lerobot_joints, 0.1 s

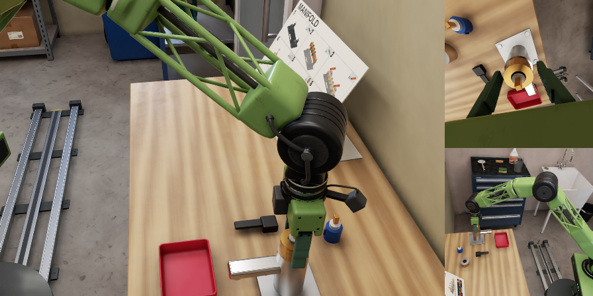R joints 9 43 82 0 55 162, 960 -140 1005, 0 0 -100, 17 -99 0, 68. Torso joints 621. Camera 908 -646 1616, -11 77 -63, 99 15 0
{"j1.pos": 8.8, "j2.pos": 43.3, "j3.pos": 81.6, "j4.pos": 0.0, "j5.pos": 55.2, "j6.pos": 161.6, "grip.pos": 65, "t1.pos": 621.3}

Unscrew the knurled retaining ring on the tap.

{"j1.pos": 8.8, "j2.pos": 43.4, "j3.pos": 81.9, "j4.pos": 0.0, "j5.pos": 54.7, "j6.pos": 164.7, "grip.pos": 65, "t1.pos": 621.3}
